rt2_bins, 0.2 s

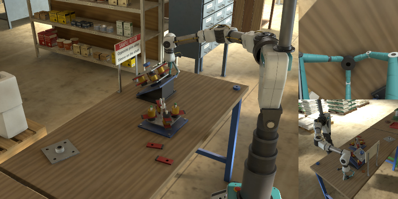R 572 -655 -16, 0 0 -100, 4 100 0, 33, tips 0 -21 166, 20 13 166, -21 12 167. Base. Camera 317 1476 988, 16 -86 -48, -98 -18 -1

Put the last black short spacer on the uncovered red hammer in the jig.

0 124 132 153 128 128 128 229 128 128 128 128 127 129 128 128 128 128 128 128
